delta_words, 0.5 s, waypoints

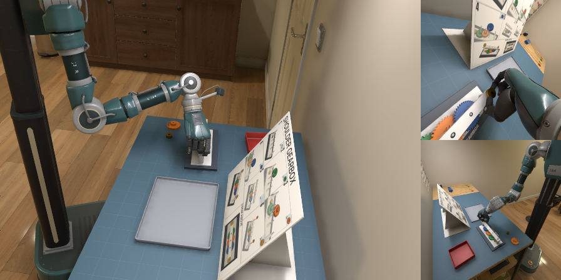R 19 739 1004, 0 100 0, 34 0 -94, 8, tips 17 30 106, 18 62 108, 7 44 63, -10 42 56, -22 41 51. Base. Camera 801, 4 57 82, 100 -7 0

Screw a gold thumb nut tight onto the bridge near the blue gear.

R down 1 ccw 3 open 3t500497500i500501500m500500500r500500501l501499501 B500499500
